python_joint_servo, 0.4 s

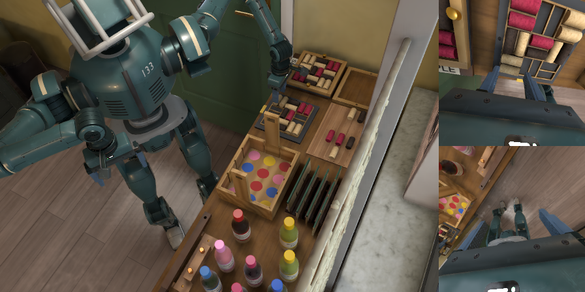R joints 116 39 -86 119 -63 97 -97, 333 -115 352, 0 0 -100, 0 -100 0, 110. L joints 74 134 -116 127 79 -53 28, 95 489 61, 2 -6 -100, 57 -82 6, 51. Torso joints 489. Base. Camera 968 6 1221, -55 13 -82, 42 90 -13
right.servo_j([2.017, 0.675, -1.507, 2.082, -1.097, 1.691, -1.694])
right.gripper.move(0.110)
left.servo_j([1.295, 2.335, -2.027, 2.220, 1.382, -0.920, 0.493])
left.gripper.move(0.051)
torso.move(0.489)
base.move(0.000, 0.000, 0.000)

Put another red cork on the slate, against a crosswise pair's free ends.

left.servo_j([1.347, 2.129, -1.932, 2.112, 1.423, -1.030, 0.610])
